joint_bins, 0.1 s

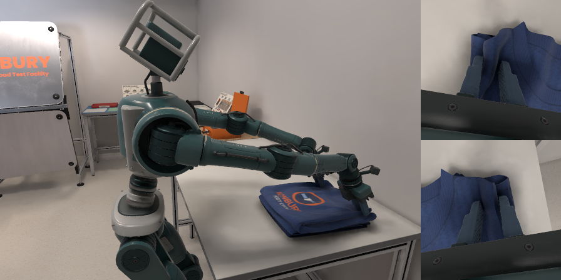R joints 77 6 -86 26 -111 56 22, 725 -161 64, 44 -4 -90, 5 -100 7, 24. L joints 82 -7 -112 27 -101 57 48, 702 64 67, 46 14 -88, 10 -99 -10, 23. Torso joints 422. Base. Camera 30 -895 581, 18 94 -28, 98 -19 -1

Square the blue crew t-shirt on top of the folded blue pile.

128 130 127 132 126 127 132 48 128 128 128 129 128 128 129 47 128 128 128 128
